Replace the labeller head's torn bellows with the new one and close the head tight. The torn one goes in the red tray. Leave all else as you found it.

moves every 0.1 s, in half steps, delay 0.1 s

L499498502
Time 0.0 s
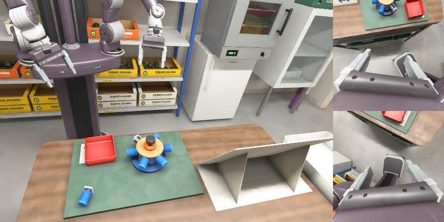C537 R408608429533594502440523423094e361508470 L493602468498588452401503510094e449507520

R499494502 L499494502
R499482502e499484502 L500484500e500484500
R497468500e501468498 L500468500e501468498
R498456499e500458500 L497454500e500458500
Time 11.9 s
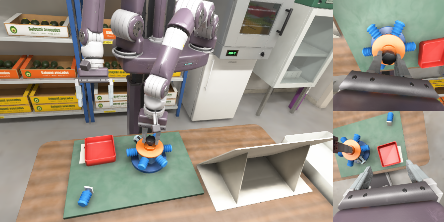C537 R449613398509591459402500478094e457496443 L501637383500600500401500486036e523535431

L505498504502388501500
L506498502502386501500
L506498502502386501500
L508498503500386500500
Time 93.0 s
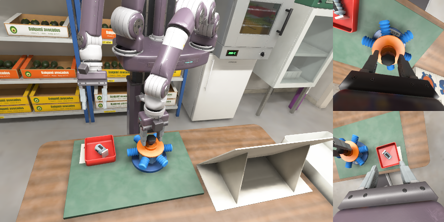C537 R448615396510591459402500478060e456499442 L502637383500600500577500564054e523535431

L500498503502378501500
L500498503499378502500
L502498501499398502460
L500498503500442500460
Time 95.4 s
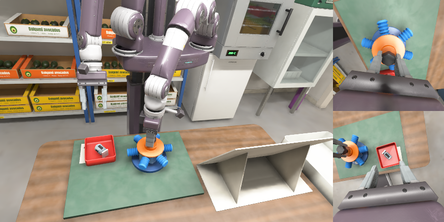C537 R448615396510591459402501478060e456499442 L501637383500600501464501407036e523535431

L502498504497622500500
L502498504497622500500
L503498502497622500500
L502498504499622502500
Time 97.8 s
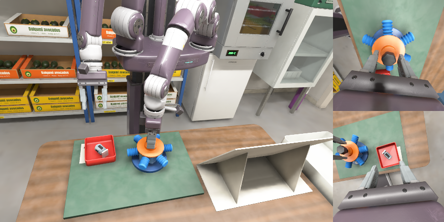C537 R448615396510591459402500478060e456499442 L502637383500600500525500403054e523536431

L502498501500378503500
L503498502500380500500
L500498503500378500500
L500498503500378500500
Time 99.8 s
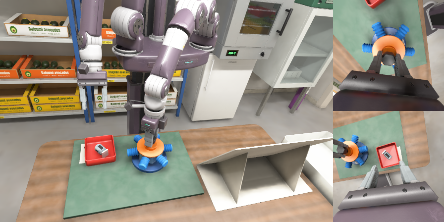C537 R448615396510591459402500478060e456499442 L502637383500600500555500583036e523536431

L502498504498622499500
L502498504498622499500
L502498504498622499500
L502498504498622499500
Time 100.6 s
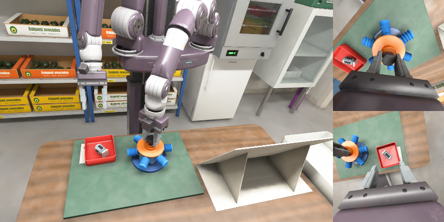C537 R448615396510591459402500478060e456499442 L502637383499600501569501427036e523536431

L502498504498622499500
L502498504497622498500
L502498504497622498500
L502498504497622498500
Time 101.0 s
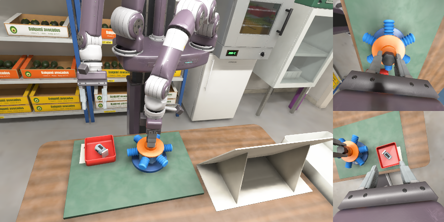C537 R448615396510591459402501478060e456499442 L502637383500600501486501401036e523536431

L502498504497622500500
L502498504497622500500
L502498504497622500500
L502498504497622500500
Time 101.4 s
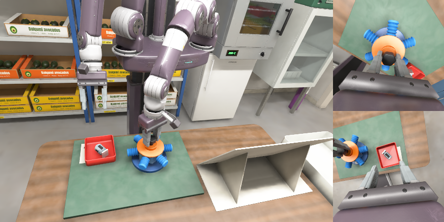C537 R448615396510591459402501478060e456499442 L502637383501600501414501449036e523536431

L502498504499622502500
L502498504499604502500
L502498504499558502500
hold
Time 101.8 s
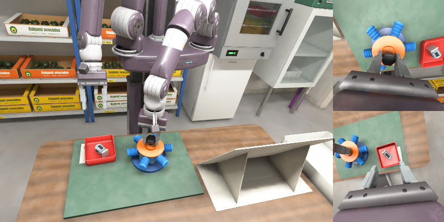C537 R448615396510591459402501478060e456499442 L502637383501600500401501516036e523536432

hold
L502498504500500503518
hold
hold
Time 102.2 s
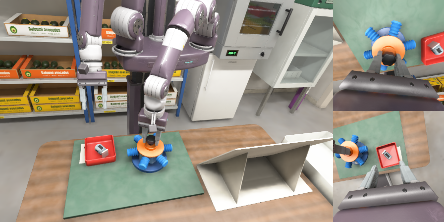C537 R448615396510591459402500478060e456499442 L502637383500600500402500518054e523536431

hold
L500500503500496500500
L500500503500464500500
L500498503500422500500
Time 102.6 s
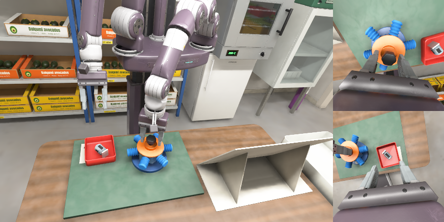C537 R448615396510591459402500478060e456499442 L502638383500600500400500507054e523536431

L502496501500400500500
L500498503500394500500
L500498503500394500500
L500498503500394500500
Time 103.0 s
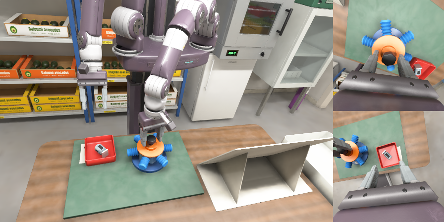C537 R448615396510591459402500478060e456499442 L502637383500600500423500436054e523536432

L502498501500394500500
L502498501500392500500
L500498503499392502500
L500498503499394502500
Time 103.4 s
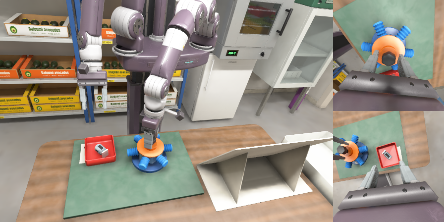C537 R448615396510591459402500478060e456499442 L502637383500600500491500400054e523536432

L502498504502394501500
L503498502502394501500
L502498501500394500500
L500500503500394500500
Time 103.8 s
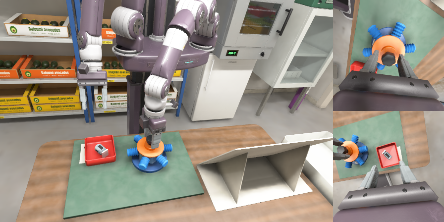C537 R448615396510591459402500478060e456499442 L502637383500600500564500423054e523536432

L500500503500394500500
L500498503499394502500
L500496503499392502500
L502498501502392501500
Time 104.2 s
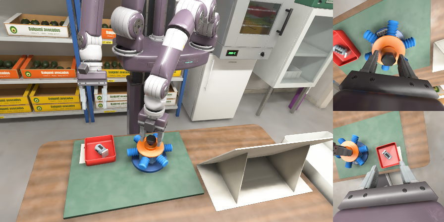C537 R448615396510591459402500478060e456499442 L502637383500600500600500492054e523536432

L502498501502394501500
L502498501500394500500
L500498503499394502500
L500498503499394502500
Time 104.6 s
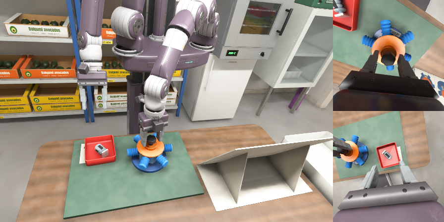C537 R448615396510591459402500478060e456499442 L502637383500600500576500565054e523536432

L502498504500394500500
L500498503500392500500
L500498503499392502500
L502498501499394502500
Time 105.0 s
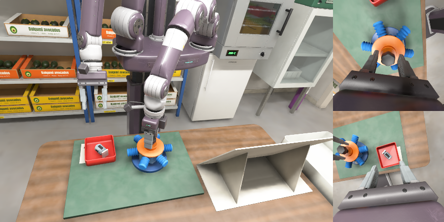C537 R448615396510591459402500478060e456499442 L502637383500600500507500600054e523536432

L502498501502394501500
L502498501502396501500
L500498503500428500500
hold
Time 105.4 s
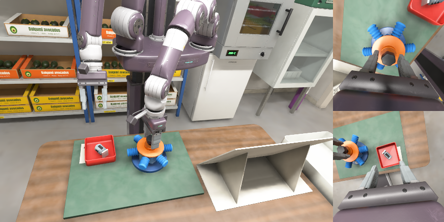C537 R448615396510591459402500478060e456499442 L502637383500600501442499582054e523537432

hold
hold
L503498502500500500460
L503498502500500500460
L500498503500500500460
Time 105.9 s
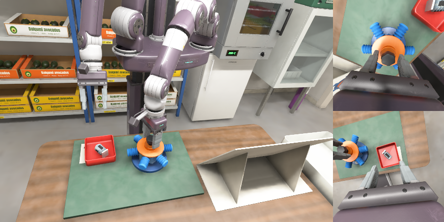C537 R448615396510591459402500478060e456499442 L502637383500600500441500580038e523536432

L500498503500500500490
L500498503499518502490
L500498503500560500490
L500498503498594499500
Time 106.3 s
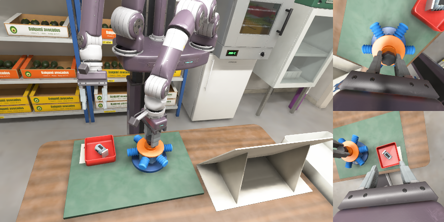C537 R448615396510591459402500478060e456499442 L502637383500600500450500586036e523536432

L500498503498608499500
L500498503500610500500
L499498504498612499500
L499498504498612499500
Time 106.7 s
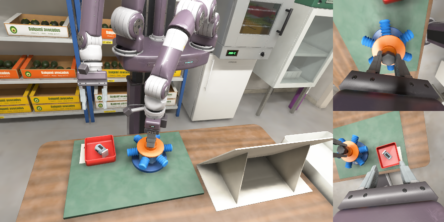C537 R448615396510591459402500478060e456499442 L502637383500600501526499597036e523537432

L499498504499612502500
L501498506499612502500e500496497
L501498506500612500500
L501498506500610500500
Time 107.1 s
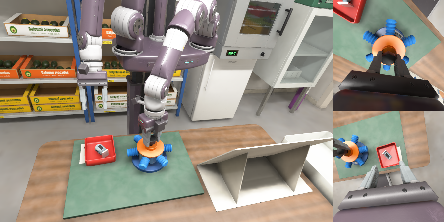C537 R448615396510591459402501478060e456499441 L502637383500600500589500547036e523536431

L501498506500612500500
L501498506500612500500
L502498507500612500500
L502498507500612500500
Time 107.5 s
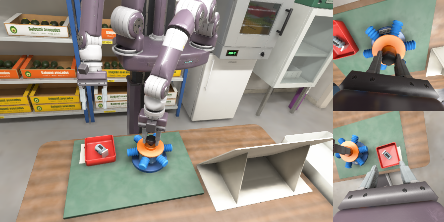C537 R448615396510591459402500478060e456499441 L501637383500600500594500467036e523536431

L504498505500610500500
L504498505498610499500
L504500505498612499500
L504500505498612499500
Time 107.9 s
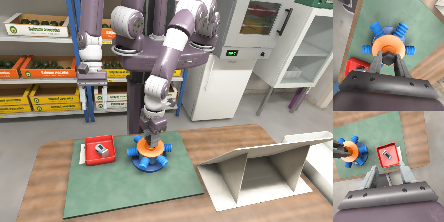C537 R448615396510591459402501478060e456499441 L501637383499600500540501408036e523536431

L504500505498612499500
L505500504498612499500
L505500504497612498500
L505500504497608498500
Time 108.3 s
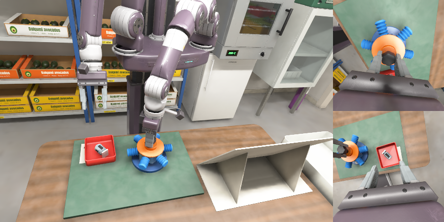C537 R448615396510591459402501478060e456499441 L501638383499600501460501408036e523537431

L503498502497604500500
L503498502499600502500
L503498502499600502500
L503498502499586502500
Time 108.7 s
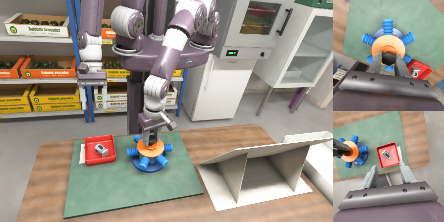C537 R448615396510591459402500478060e456499441 L501638383500600501408500461036e523536431

L503498502499548502500
hold
L503498502500506500500
hold
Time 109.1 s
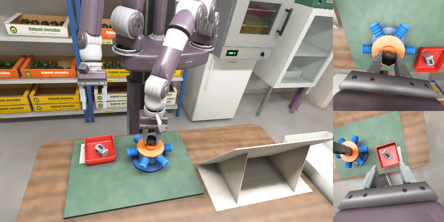C537 R448615396510591459402501478060e456499441 L502638383500600500401500489036e523536431

hold
L503498502500504500524
hold
hold
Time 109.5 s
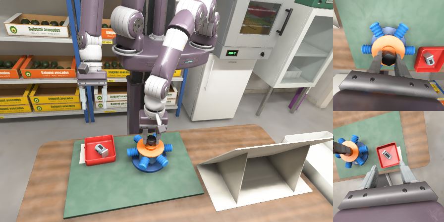C537 R448615396510591459402500478060e456499441 L502638383500600501400500490060e523536431

hold
L499492502
L499474502
L502452504496500502500
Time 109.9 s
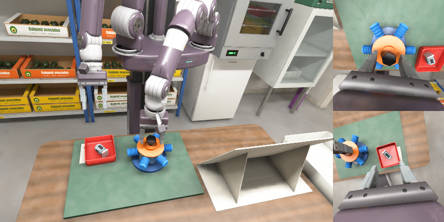C537 R448615396510591459402500478060e456499441 L502637383500600501400500491060e523535432

L506430505488500503500
L519424512481500505500
L540436530478500509500
L559452545478500509500
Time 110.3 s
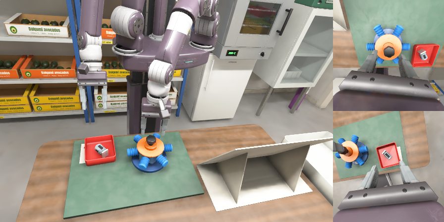C537 R448615396510591459402501478060e456499441 L504623385496599490400496491060e528518439

Re500500500 L563462549480500507500e540422543
L557468541481500505500
L541476529486500505500
L525484519490500503500
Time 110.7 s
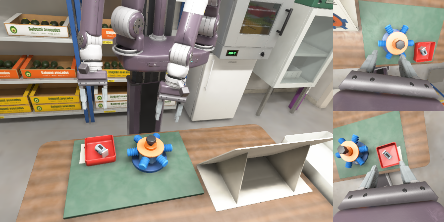C537 R448615396510591459402501478060e456499441 L516616394491596475401489493060e536504447

L513492510
L506498505
hold
hold
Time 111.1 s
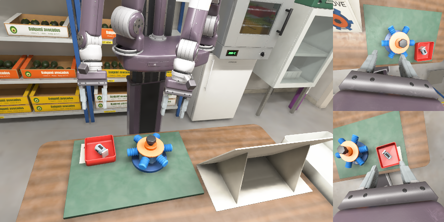C537 R448615396510591459402501478060e456499441 L518614396490596472401488493060e537503449

hold
hold
hold
hold
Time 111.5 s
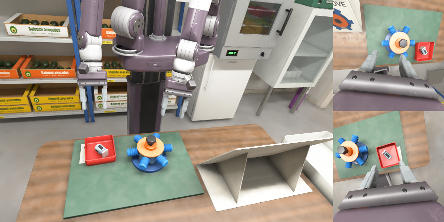C537 R448615396510591459402500478060e456499441 L518614396490596472401488493060e536503449

hold
hold
hold
hold
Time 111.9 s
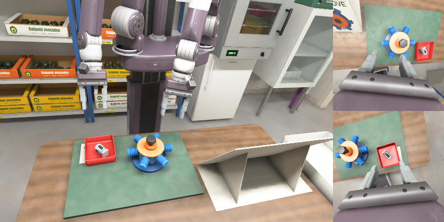C537 R448615396510591459402500478060e456499441 L518614396490596472401488493060e536503449

done
